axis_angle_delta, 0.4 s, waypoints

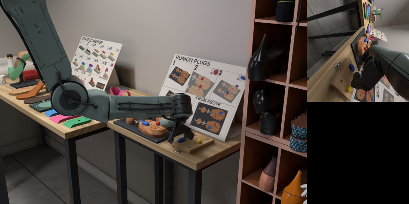R 616 -146 43, 69 -11 -72, 16 99 0, 17, tips 22 31 129, 23 82 130, 8 52 89, -14 48 79. Camera -414 -841 597, 73 60 -32, 63 -78 -1

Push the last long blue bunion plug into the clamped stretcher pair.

position: -0.1 0.1 -1.3; rotation: 0.01 0.09 1.00 0.5; gripper: 1.0; thumb: 0.0 0.5 0.0; index: 0.0 -0.5 0.0; middle: 0.0 0.0 0.0; ring: 0.0 0.0 -0.1
